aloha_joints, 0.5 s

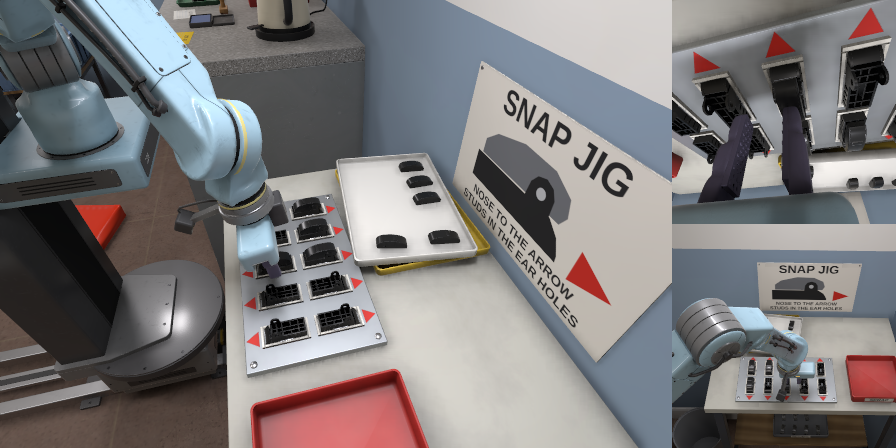R joints 65 48 17 99 -19 34 -53, 416 -430 50, 17 -1 -99, 0 100 -1, 27. Torso joints 518. Camera 431 -810 442, 16 72 -68, 97 -23 -2
[1.127, 0.831, 0.301, 1.722, -0.332, 0.590, -0.930, 0.37, 0.518]

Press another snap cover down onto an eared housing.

[1.091, 0.818, 0.298, 1.698, -0.332, 0.626, -0.915, 0.37, 0.517]
